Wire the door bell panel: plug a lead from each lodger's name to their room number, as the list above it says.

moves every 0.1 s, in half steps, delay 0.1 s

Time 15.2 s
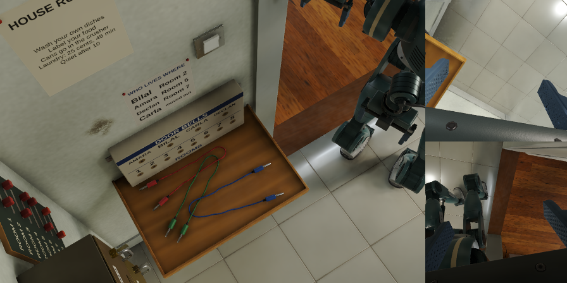C567 R557777460500600500420500560110e579746528 L593799383500600500580500440110e664758364

hold
B501501499
B502503495
B504506489
B507509483
B510512477
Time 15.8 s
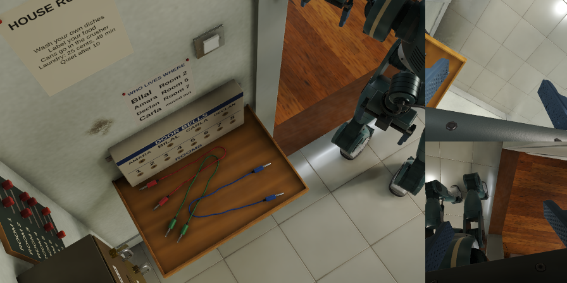C567 R558777461500600500421500561110e580746528 L592799383500600500579500439110e663758363

B512514472
B514517467
B516520462
B518522457
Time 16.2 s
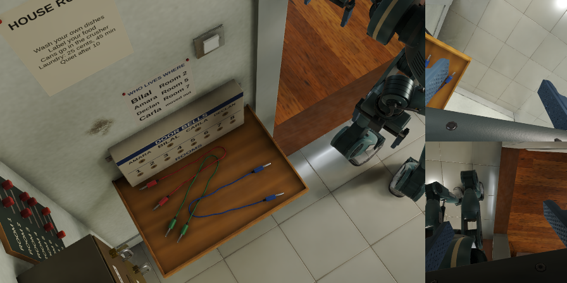C567 R560777461500600500426500567110e588746527 L588799381500600500574500433110e657758356

B520524452
B522526448
B524528445
B526530441
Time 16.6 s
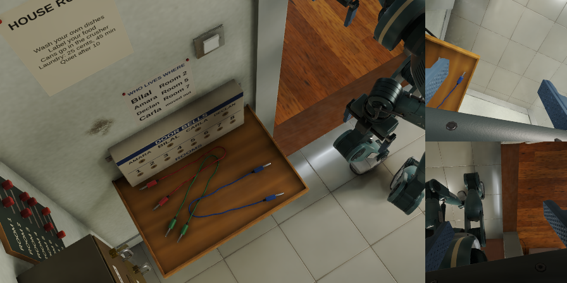C567 R565777463500600500437500578110e604746523 L579799380500600500562500422110e641758341

B528532437
B529534434
B530535431
B531536429
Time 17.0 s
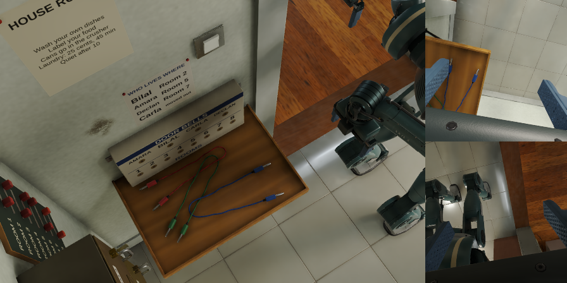C567 R569777463500600500451500587110e617746517 L570799379500600500549500413110e627758332

B532536427
B533537425
B533537424
B533538424
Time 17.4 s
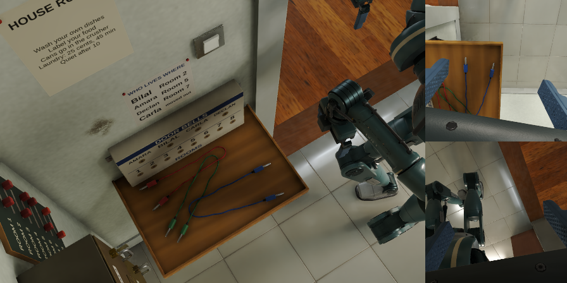C567 R577777463500600500474500596110e638746501 L557799380500600500526500403110e598758321

B534538424
B534539424
B533538424
B533537425
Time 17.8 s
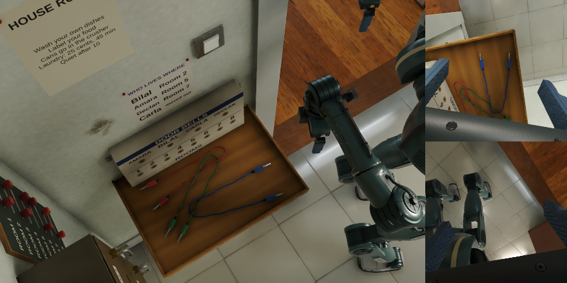C567 R582777461500600500493500600110e648746489 L546799384500600500507500400110e578758317

B532536426
B532536428
B530535431
B529534434
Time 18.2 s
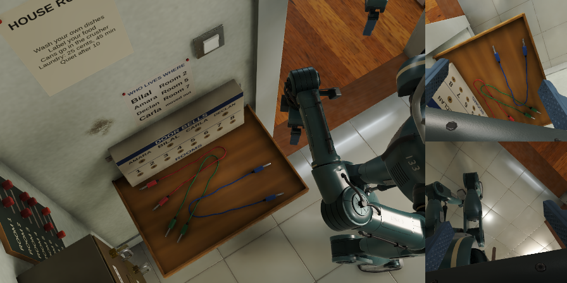C567 R588777458500600500515500599110e658746470 L536799391500600500484500401110e552758319

B527532436
B526530439
B525529443
B523527448
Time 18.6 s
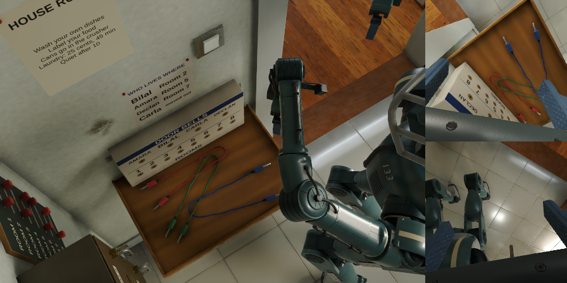C567 R592777453500600500536500593110e664746449 L528799399500600500464500407110e526758326

B521525452
B518522456
B516520461
B514518466
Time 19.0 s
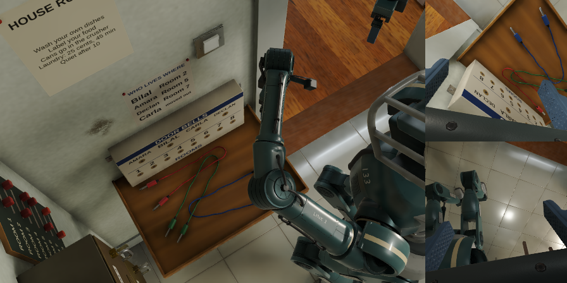C567 R595777450500600500549500587110e665746436 L523799405500600500451500413110e512758333

B512515471
B510512476
B508509482
B505507487
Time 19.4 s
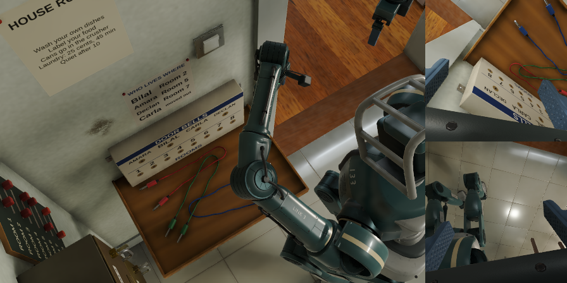C567 R596777448500600500556500583110e665746429 L521799409500600500444500417110e505758338

B503504493
hold
hold
hold
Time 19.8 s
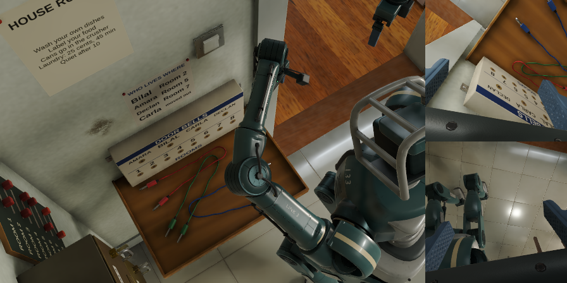C567 R596777448500600500557500582110e665746428 L520799410500600500443500418110e503758338

hold
hold
L498502502502500500500
L489506504508502503500
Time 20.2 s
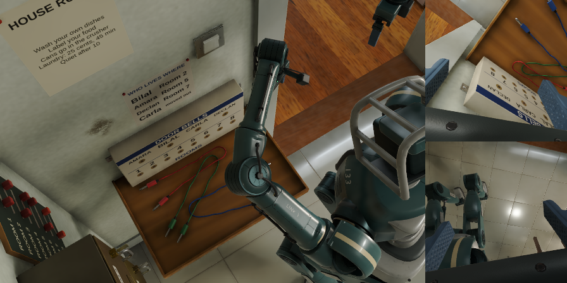C567 R596777448500600500557500582110e665746428 L520800410500600501443501418110e503758338

L476514508514506504500
L466522511521512507500
L457526516531516511500
L455524517538520514500
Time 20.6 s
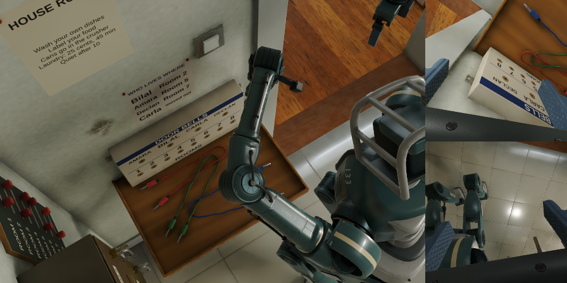C567 R596777448500600500557500582110e665746428 L513804413495599516436509423110e498761332

L455522517544524517500e451538440
L459518516548530520500
L470510511551534522500
L485500506555538525500
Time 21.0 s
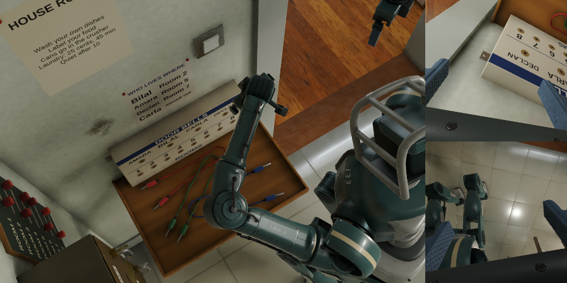C567 R596777448500600500557500582110e665746428 L505807416489588545422521441110e490767322

L503490496555542525500
L519482485555542527500
L534476475551542526500
L548474467547540525500
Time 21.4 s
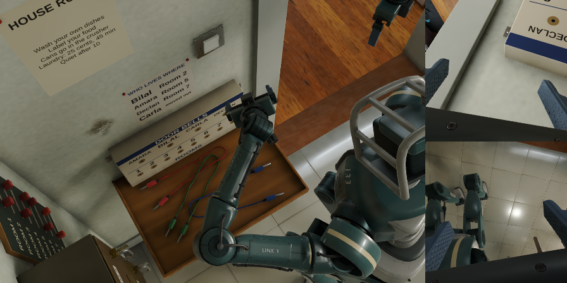C567 R596777448500600500557500582110e665746428 L507805414493561579405520476110e483778304

L554476464541538523500
L555480462535532520500e501530439
L548482465528526516500e504520450
L539488472520520513500e505514466
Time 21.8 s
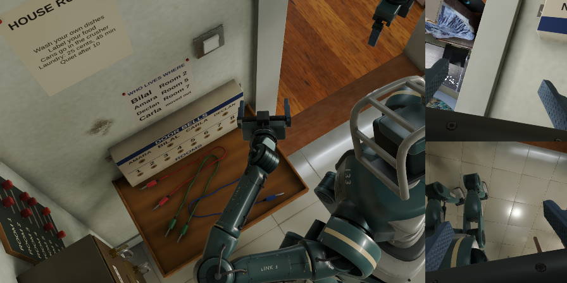C567 R596777448500600500557500582110e665746428 L519800405509534594400505507110e482787286

L523494483511512508500
L509498493
hold
hold
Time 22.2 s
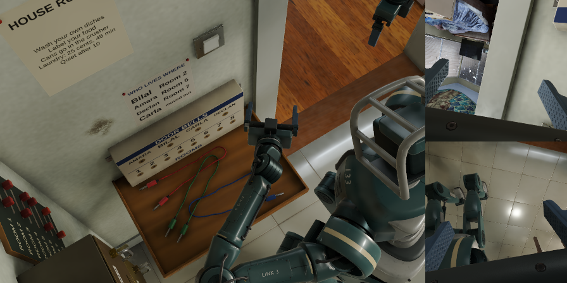C567 R596777448500600500557500582110e665746428 L522799403512530595401500513110e483788284

hold
L499498504502500500500
L501494508504502499500
L504486515508504499500e499492508
L507478521514506500500e500484512
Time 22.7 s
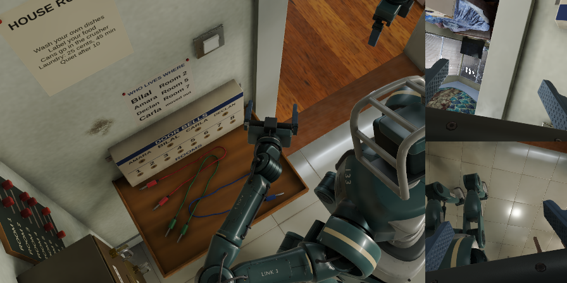C567 R596777448500600500557500582110e665746428 L522797405514527595401500514110e483788285

L510474528516510500500e499482518
L515472531518516501500e500482524
L523472532520520503500e500478526
L532480529517526507500e501474531
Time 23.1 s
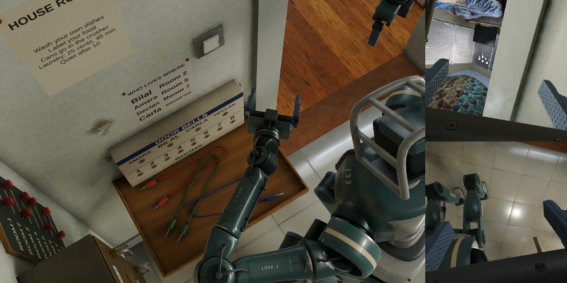C567 R596777448500600500557500582110e665746428 L525792410522516596403497523110e482785288

L539490524513532510500e503468531
L542508517506538513500e507466533
L545530507497542518500e509464536
L541554496486544522500e513460536
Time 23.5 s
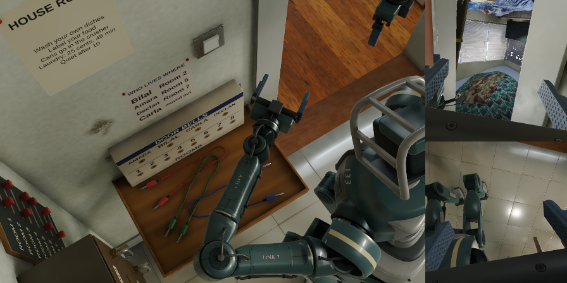C567 R596777448500600500557500582110e665746428 L533792415544512589412487546110e483778295

L529578482475546529500e515458537
L511600469462542535500e518456537
L486614457453536541500e522454538
L456618447444530546500e525454536
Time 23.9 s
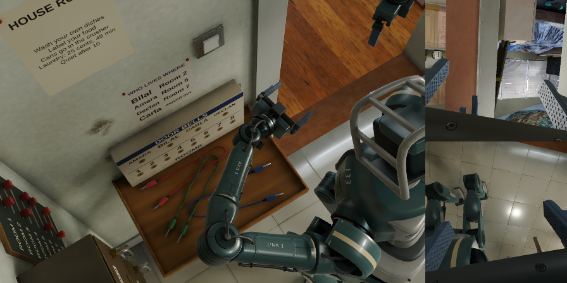C567 R596777448500600500557499582110e665746428 L538809411564541566434484574110e486770303

L427614436438520549500e527456535
L402600428435510553500e530458531
L385580421437502555500e530462529
L375554422440496558500e529464525
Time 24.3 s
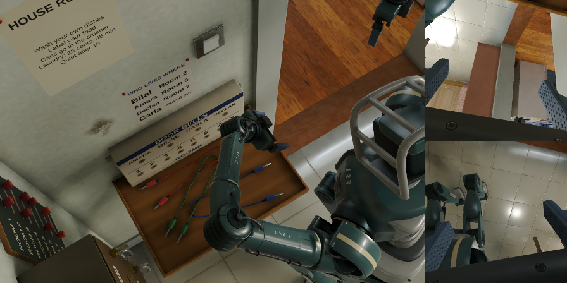C567 R596777448500600500557500582110e665746428 L518834395543587525447502585110e493759311

L376530426445490554500e527468522
L383510431454486549500e525472520
L398496440461486544500e522476516
L419488451470488538500e518482515
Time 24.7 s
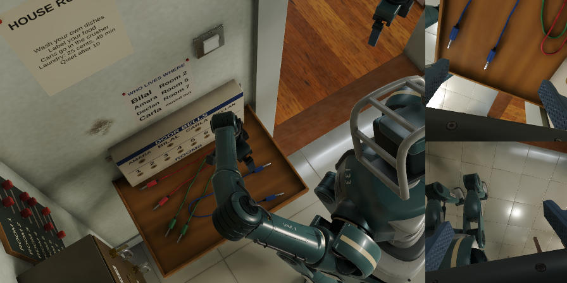C567 R596777448500600500557500582110e665746428 L496838381512599496438510578110e497755315

L443486465478490527500e515488510
L465490478487494516500e509492507
L485496492495498507500e503496505
hold
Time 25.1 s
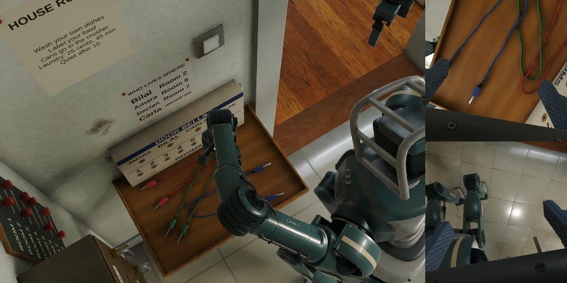C567 R596777448500600500557500582110e665746428 L485836374496598482432510572110e500752317

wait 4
L502500500
hold
hold
L492506489497498506460e493506495
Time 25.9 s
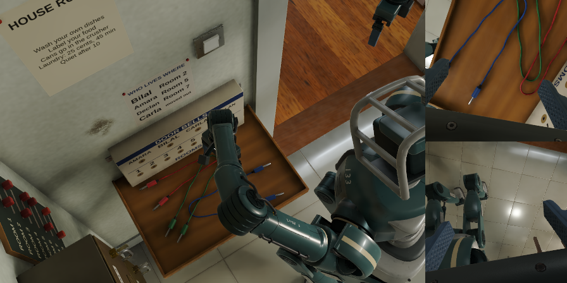C567 R596777448500600500557500582110e665746428 L485836374495598482432510572110e500751317

L480512473492494511460e486514488
L463528452485488520460e476526486
L445540437478484527460e467540489
L429552434473480532460e460554498
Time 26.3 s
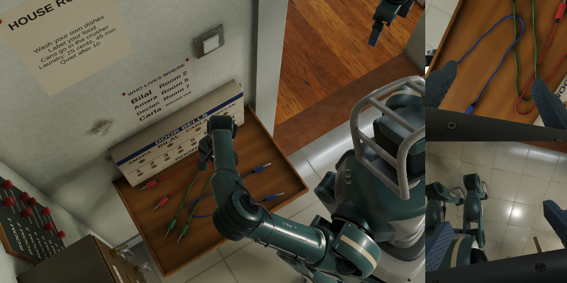C567 R596777448500600500557500582110e665746428 L478841365484594471425508566082e495757314

L420562441473478532460e456570511
L416568455473480530460e456584520
L416570467472480526468e461596530
L420570479474482522500e468604537
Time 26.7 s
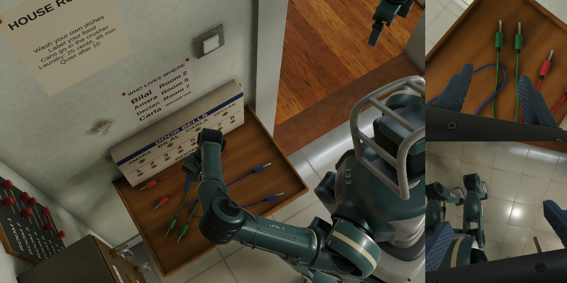C567 R596777448500600500557500582110e665746428 L460855355472581449414503552046e486774318

L427566489477486519500e478602537
L446550496484490514500e491574533
L468530499491494509500e500540528
L486512502e502514514
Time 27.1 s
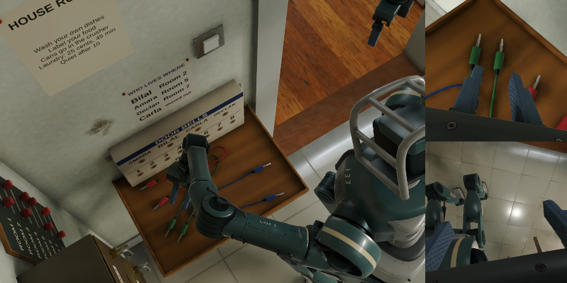C567 R596777448500600500557500582110e665746428 L449865353470571437410501544032e483789323

L496504501e499506504
hold
L500500500500500500500
L498502498
L494504489
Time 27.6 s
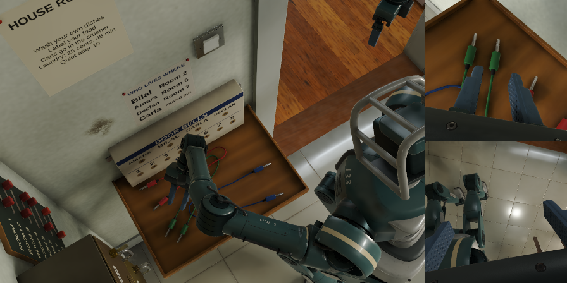C567 R596777448500600500557500582110e665746428 L448866353469571436410500544032e483791325

L489510478
L482522463e489518468
L477536452e485534455
L480550458e488544462
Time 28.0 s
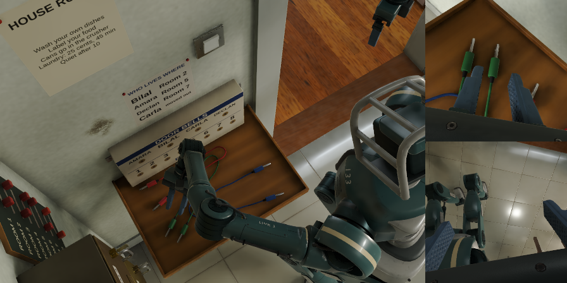C567 R596777448500600500557500582110e665746428 L445870347469570436410500544032e481794319

L488556474e493546483
L494546489e499532496
L496528497e500520500
L500512500e500510500
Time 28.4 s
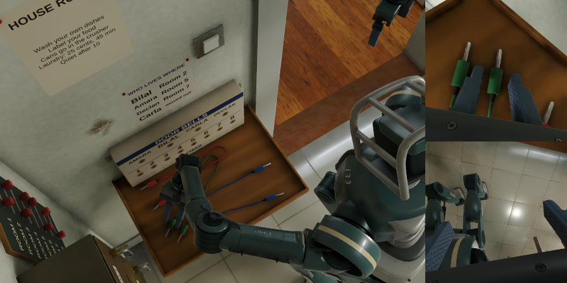C567 R596777448500600500557500582110e665746428 L442880342469571436410500544032e480802317

L502504500e500502500
hold
L500500502500500500468
hold
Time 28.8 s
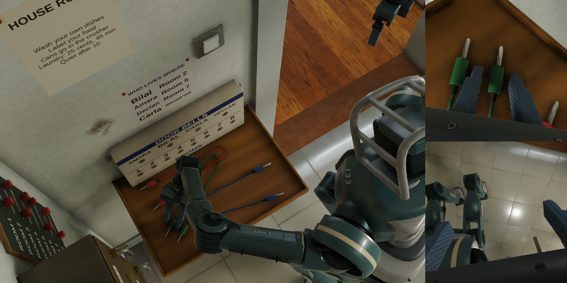C567 R596777448500600500557500582110e665746428 L443881342469571436410500544032e480802317

hold
hold
hold
hold
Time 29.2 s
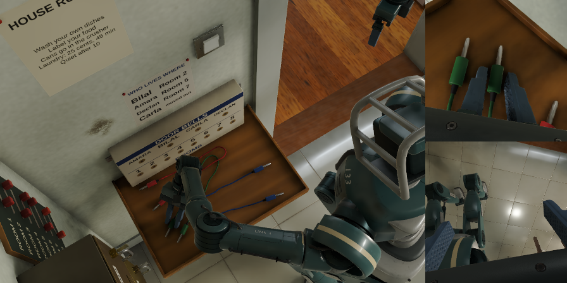C567 R596777448500600500557500582110e665746428 L442881342469570436410500544018e480802317

hold
hold
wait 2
L500486500500508500500
L499472504500518500500
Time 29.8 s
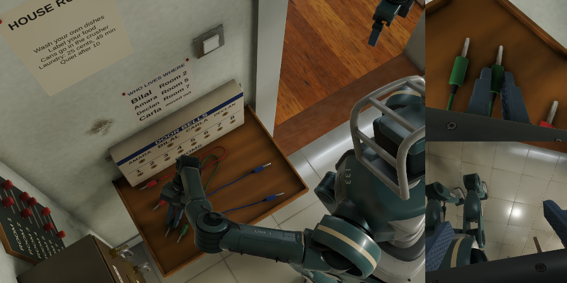C567 R596777448500600500557500582110e665746428 L442881342469570436410500544013e480802317

L504460513500532500500
L510458524500542500500e497474467
L515460533500550500500e498478463
L518468539500554500500e500474474
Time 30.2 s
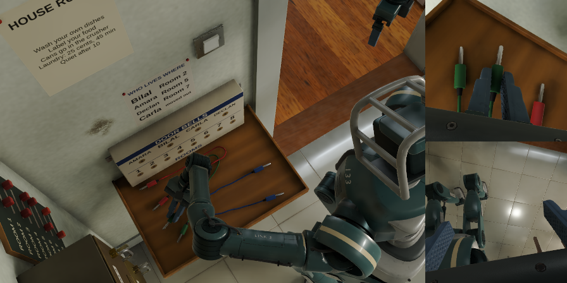C567 R596777448500600500557500582110e665746428 L444871346451571449428500569013e480795310

L522476544500556500500
L525484546500556500500e501484482
L529488549500556500500e499500480
L530490551500556500500e499500480
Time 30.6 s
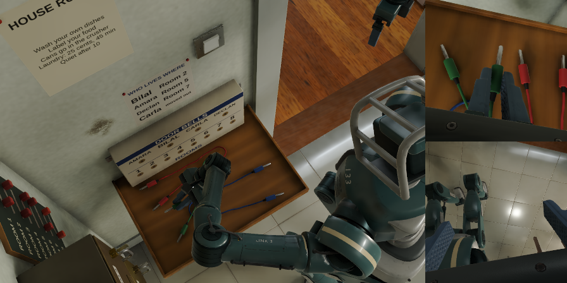C567 R596777448500600500557500582110e665746428 L449867355435570470458500591013e480792307

L530494551500554498500
L532496554500556500500
L534498554500556500500
L534500552500556500500
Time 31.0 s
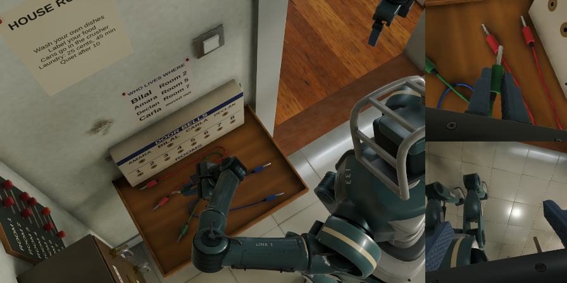C567 R596777448500600500557500582110e665746428 L456866368429570502503500600013e480791303

L532500552500554498500e502488488
L532500552500556498500
L530498551500556500500e500508476
L529502549500556500500e498520471
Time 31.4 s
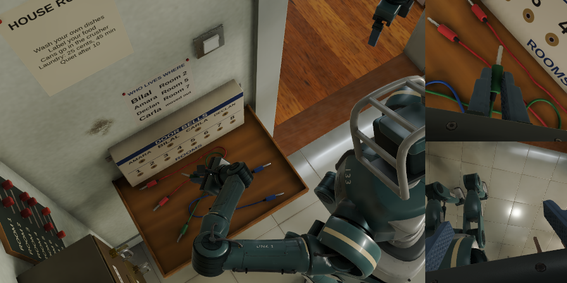C567 R596777448500600500557500582110e665746428 L463866379436570530543500590013e480790300

L527502549500556498500e499526469
L523502548500556498500e499522467
L518504543502554500500e500522472
L512504538502548500500e501514482
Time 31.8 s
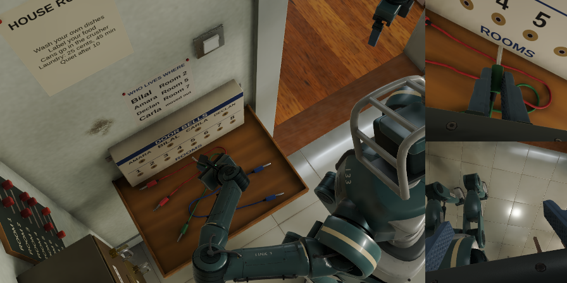C567 R596777448500600500557500582110e665746428 L468866388451571551572500569013e480794295

L506504527500536500500e501508492
L501502518500524500500e501504496
L499502508500512500500e500504498
hold
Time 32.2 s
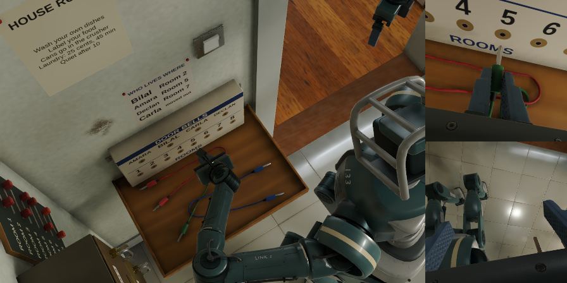C567 R596777448500600500557500582110e665746428 L468867393464570562586500550013e480796292

hold
hold
hold
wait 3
L496496501
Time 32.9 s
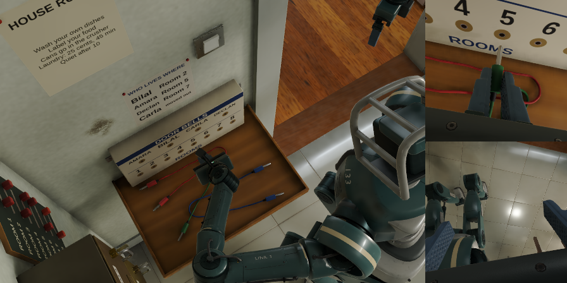C567 R596777448500600500557500582110e665746428 L468867393464570562587500550013e480796292

L493494505
L493494509502500500500
L495496509
L495498509
